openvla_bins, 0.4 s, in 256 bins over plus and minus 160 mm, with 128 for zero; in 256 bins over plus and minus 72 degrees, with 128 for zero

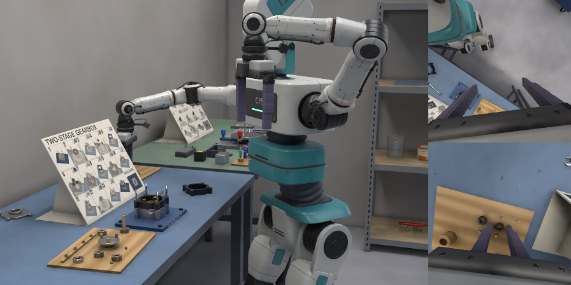R -349 118 2289, 0 98 20, -21 19 -96, 40. L 107 -59 1551, 0 98 20, 44 18 -88, 128. Base. Camera 1450, 0 -98 -20

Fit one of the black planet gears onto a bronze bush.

128 128 128 128 128 128 4 128 128 128 128 128 128 255 128 128 128
